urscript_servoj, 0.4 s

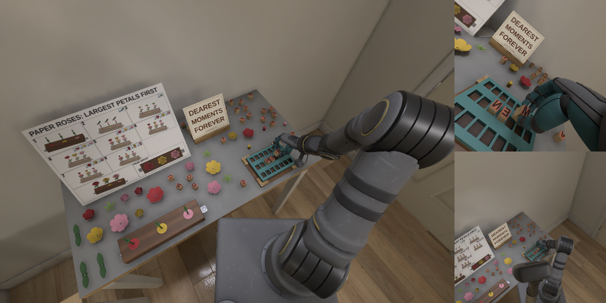R joints 34 30 10 126 -93 -36 48, 441 -28 76, 5 21 -98, 86 50 14, 15, tips 12 25 105, 20 53 105, 5 53 105. Torso joints 579. Base. Head 1 57. Camera 9 159 738, 54 1 -84, 1 -100 0
servoj([0.5941, 0.5204, 0.1773, 2.2026, -1.6298, -0.6332, 0.8307])
rq_move(207)
set_thumb([0.012, 0.025, 0.105])
set_index([0.020, 0.053, 0.105])
set_middle([0.005, 0.053, 0.105])
set_torso([0.579])
set_base([0.000, 0.000, 0.0000])
set_head([0.0143, 0.9990])

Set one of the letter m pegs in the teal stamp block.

servoj([0.5981, 0.5780, 0.1775, 2.1871, -1.5897, -0.6250, 0.7828])
rq_move(254)
set_thumb([0.014, 0.038, 0.100])
set_index([0.019, 0.047, 0.103])
set_middle([0.005, 0.046, 0.102])
